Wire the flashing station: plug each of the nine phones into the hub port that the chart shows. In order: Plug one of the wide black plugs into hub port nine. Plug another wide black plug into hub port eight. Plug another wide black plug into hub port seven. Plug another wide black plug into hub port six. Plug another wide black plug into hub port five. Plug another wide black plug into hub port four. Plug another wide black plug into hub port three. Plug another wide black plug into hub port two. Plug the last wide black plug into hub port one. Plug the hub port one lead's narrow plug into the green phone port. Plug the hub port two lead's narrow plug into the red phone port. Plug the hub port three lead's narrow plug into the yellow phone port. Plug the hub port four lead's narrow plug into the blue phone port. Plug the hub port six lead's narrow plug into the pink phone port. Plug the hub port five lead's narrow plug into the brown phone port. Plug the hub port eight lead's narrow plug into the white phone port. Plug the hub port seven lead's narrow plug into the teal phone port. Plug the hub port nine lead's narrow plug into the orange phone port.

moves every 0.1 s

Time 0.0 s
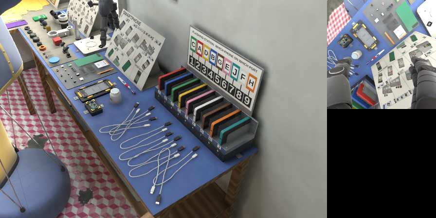C541 R435677598501600500517500599152t500408677i515590678m485590678e412562495

R499499500
B500498503
B500494511
B500488523
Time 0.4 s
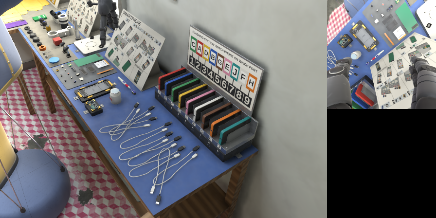C541 R433677600500600500515500599152t500408677i515590678m485590678e412562495

B501482534
B501476545
B501471554
B502466563
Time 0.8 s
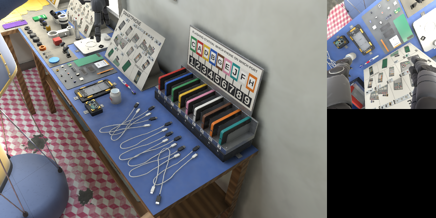C541 R422677610500600500501500600152t500408677i515590678m485590678e416562502

B503463569
B503460576
B503458580
B503457581
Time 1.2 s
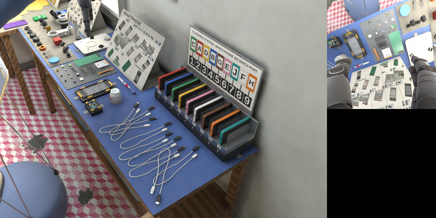C541 R402677622500600500479500598152t500408677i515590678m485590678e420562515

B503456582
B503458579
B503459576
B503462571
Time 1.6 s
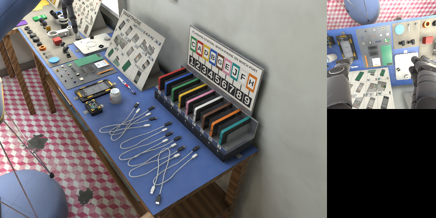C541 R380676629500600500457500590152t500408677i515590678m485590678e421562529

B502466565
B502470556
B501475546
B501480537
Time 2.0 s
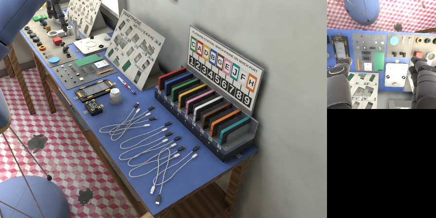C541 R364676631500600500444500583152t500408677i515590678m485590678e419562540

B500487525
B500493513
hold
hold
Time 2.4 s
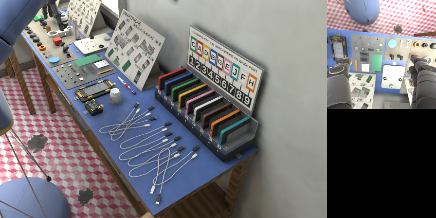C541 R360676631500600500441500580152t500408677i515590678m485590678e418562542

hold
hold
hold
hold
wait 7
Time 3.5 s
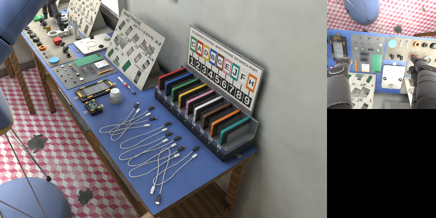C541 R360677631500600500441500581152t500408677i515590678m485590678e419562542

R501499497t500501500i500499500m500499500
R509502487t500509500i500491500m500491500
R519505474500501500500t500512500i500488500m500488500
R528507463500502500500t500511500i500489500m500489500e534502472
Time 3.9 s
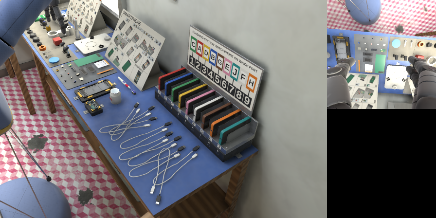C541 R365678624500600501442500581139t500418677i515580679m485580679e424563538

R533508458500502499500t500508499i500490499m500490499e537501466
R533508456500502499500t500506500i500489500m500489500e537503464
R534509455500502499500t500506500i500489500m500489500e537504462
R534509456500502500500t500506500i500488500m500488500e535504461
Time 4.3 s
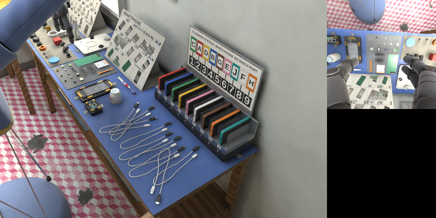C541 R380682606501600502444499583117t500427677i515567678m485567678e440563523

R533509456499502500500t500507500i500489500m500489500e533505460
R533509456499502499500t500508500i500489500m500489500e530505460
R533508457499502499500t500508500i500488500m500488500e528506459
R533508457499502499500t500509500i500488500m500488500e527506457
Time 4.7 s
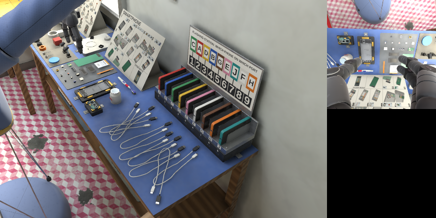C541 R395686587501600502446499584094t500436677i515553678m485553678e453565505

R533509457499502499500t500509500i500488495m500488495e526507456
R533509457500502499500t500509500i500488489m500488489e525507453
R533509456499502500500t500509500i500487483m500487483e523508451
R533509456499502500500t500509499i500489487m500489487e521509450
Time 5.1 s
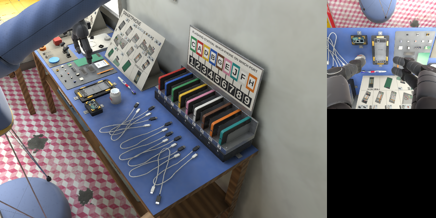C541 R410691569502600502449499586066t500447677i515535665m485535665e464568485

R533509458499502499500t500511492i500490492m500490492e519510451
R533509458500503499500t500512488i500490498m500490498e517512450
R533510458t500512483i500489499m500489499e515512448
R533511457500502499500t500512488i500495500m500495500e513513447
